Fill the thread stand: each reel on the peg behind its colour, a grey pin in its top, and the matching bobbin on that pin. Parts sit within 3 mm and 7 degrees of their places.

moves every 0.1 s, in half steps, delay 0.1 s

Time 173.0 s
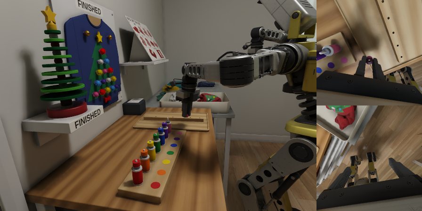C515 R648531538500600500581500558110e714487565 L528571454492599510576500565019e556514380

L438464453500462500500
L440466453500462500500
L444478456498464500500
L450490463498466500500
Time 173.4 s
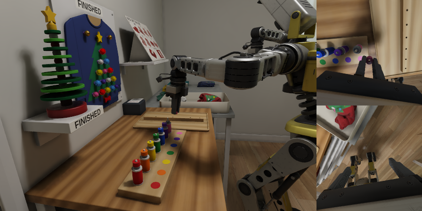C515 R648531538500600500581500558110e714487565 L515562443490599507554500584019e558514378

L467506476500468500500
L486516489500472502500
L495512495500484502500
L500504500
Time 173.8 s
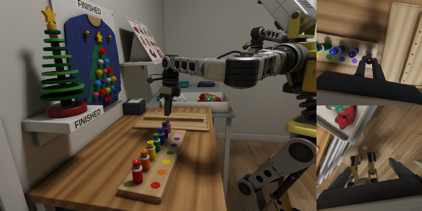C515 R648531538500600500581500558110e714487565 L507563437489599504532500595019e558514378

hold
hold
L502504500
L502508500
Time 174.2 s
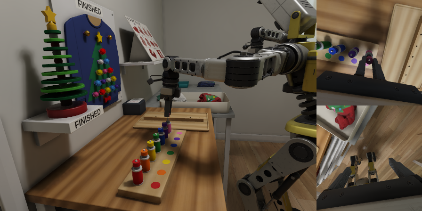C515 R648531538500600500581500558110e714487565 L507564437488599504530500595019e558514378

L500516500
L500520500
L500520500
L500518500
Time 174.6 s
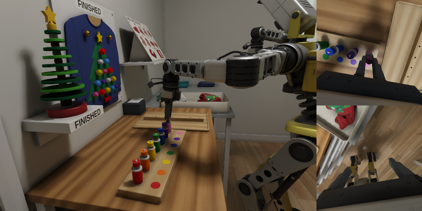C515 R648531538500600500581500558110e714487565 L507567437488599504530500595019e558514378

L500512500
hold
hold
L500502500500500500513
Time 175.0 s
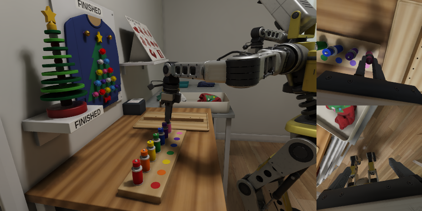C515 R648531538500600500581500558110e714487565 L507569437488599504530500595019e558514378

hold
hold
hold
L502492500
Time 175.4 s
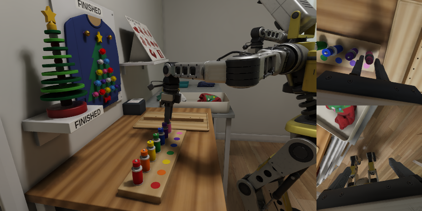C515 R648531538500600500581500558110e714487565 L507569437488599504530500595032e558514378

L504478499e502508500
L519466494
L542460488
L562456482
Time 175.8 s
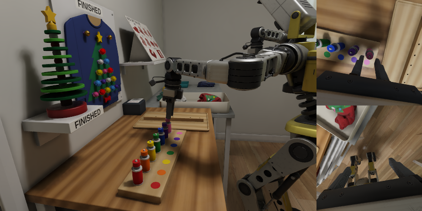C515 R648531538500600500581500558110e714487565 L511564436488599504530500595032e559515377

L571456478
L573458475500500498540e539516472
L569464478500500498540
L556472483500500500540e533500479
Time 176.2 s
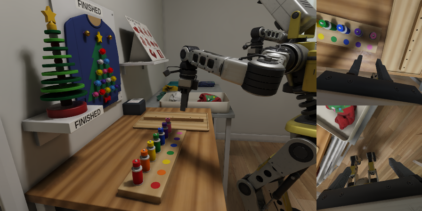C515 R648531538500600500581500558110e714487565 L526554432488599504530500595055e568517370

L540480488500500500540e524488485
L523488493e516482489
L507496496e505492497
L502500500500500498500
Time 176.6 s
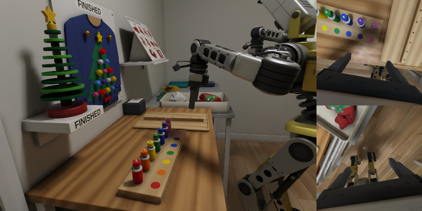C515 R648531538500600500581500558110e714487565 L534550429488599504530500595110e574516366

hold
hold
hold
hold
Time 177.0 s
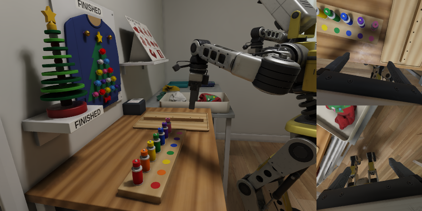C515 R648531538500600500581500558110e714487565 L534550429489599504530500596110e573516366

hold
hold
hold
hold
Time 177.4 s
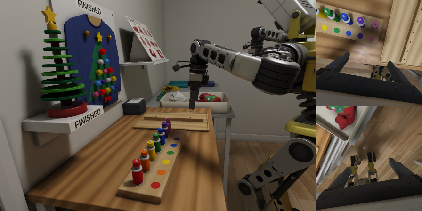C515 R648531538500600500581500558110e714487565 L534550429489599504530500595110e573516366

hold
hold
hold
hold
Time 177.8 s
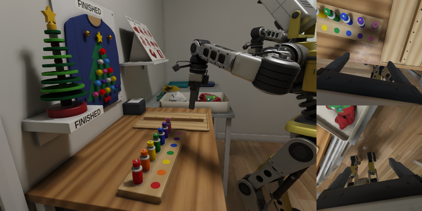C515 R648531538500600500581500558110e714487565 L534551429489599504530500595110e573516366

done
